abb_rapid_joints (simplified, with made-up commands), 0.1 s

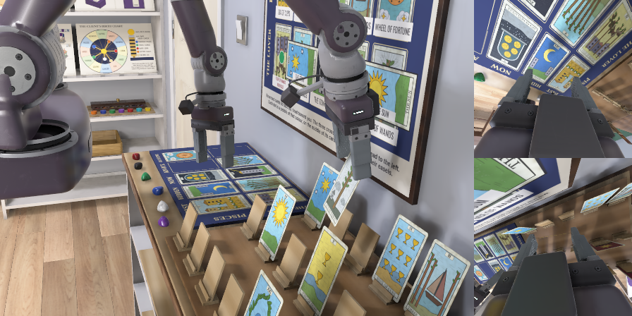R joints 9 29 24 80 11 34 -5, 558 -247 205, 25 6 -97, -20 -97 -12, 70. L joints -8 31 29 99 23 20 11, 427 109 96, 2 -14 -99, 42 -90 13, 79. Torso joints 750. Base. Camera 109 -901 481, 33 88 -34, 94 -34 2
T_ROB_R: MoveAbsJ [9.3,29.0,23.9,79.9,10.6,34.0,-5.1], v10, fine, tool0;
T_ROB_R: g_MoveTo 69.7;
T_ROB_L: MoveAbsJ [-7.6,30.9,29.3,99.0,22.9,20.2,11.2], v10, fine, tool0;
T_ROB_L: g_MoveTo 78.6;
Set_torso [750.5];
Set_base [0.0,0.0,0.0];

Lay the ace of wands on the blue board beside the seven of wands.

T_ROB_R: MoveAbsJ [4.8,29.2,22.8,80.2,18.1,37.9,11.1], v400, fine, tool0;
T_ROB_R: g_MoveTo 68.6;
T_ROB_L: MoveAbsJ [-5.4,28.0,29.6,99.7,34.4,23.6,14.4], v150, fine, tool0;
Set_base [0.2,-0.1,0.0];
